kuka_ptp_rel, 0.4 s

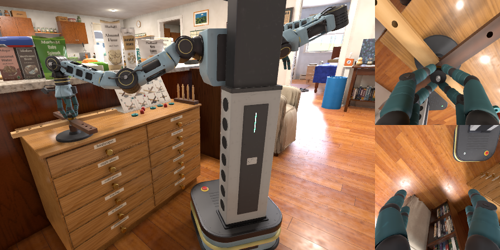R joints 34 119 -29 122 115 -85 -75, 322 -426 932, 0 0 -100, 0 100 0, 112, tips 19 -66 131, 19 66 131, -19 66 131, -19 -66 131. L joints -13 58 76 57 26 -111 103, 124 764 794, -1 -1 -100, 100 -7 -1, 9, tips 19 15 131, 19 -10 133, -19 -7 132, -19 9 132. Torso joints 566. Base. Camera -847 417 1036, 92 -19 -34, -21 -98 -3

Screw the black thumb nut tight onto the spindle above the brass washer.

L: PTP_REL {A1 -1.40, A2 0.32, A3 -0.15, A4 -0.33, A5 1.85, A6 0.59, A7 -8.29}
L: GRIP(0.0)
L: SET_thumb({thumb_x 0.1, thumb_y -11.6, thumb_z -5.2})
L: SET_index({index_x 0.0, index_y 16.9, index_z -9.9})
L: SET_middle({middle_x 0.0, middle_y 17.1, middle_z -10.0})
L: SET_ring({ring_x 0.0, ring_y -17.0, ring_z -9.6})
